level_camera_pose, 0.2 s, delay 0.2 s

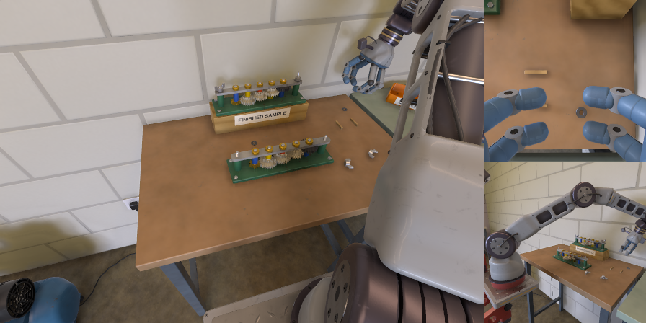R 368 390 687, -35 93 -10, -27 0 96, 31, tips 18 -24 131, 18 23 130, -18 24 130, -18 -24 130. Base. Head -15 47. Camera 497, 0 74 68, 100 0 0
R592598422465593490473500596031t500500500i500500500m500500500r500500500 B500500500 E500500

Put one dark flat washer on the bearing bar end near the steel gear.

R601617431496600499473500596031m500501500
